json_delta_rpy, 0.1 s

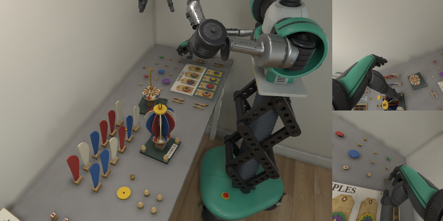R 395 -455 56, -1 3 -100, 86 -52 -2, 19, tips 17 23 106, 17 70 108, 7 44 74, -10 40 66, -21 39 60. L 499 -15 542, 0 0 -100, -100 0 0, 96, tips 15 12 123, 21 -106 124, 4 -106 125, -13 -107 122, -28 -104 102. Base. Camera 343 1046 975, 8 -73 -68, -99 -12 0

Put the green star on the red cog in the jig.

{"right": {"position": {"x": 21.1, "y": -8.3, "z": -0.2}}}
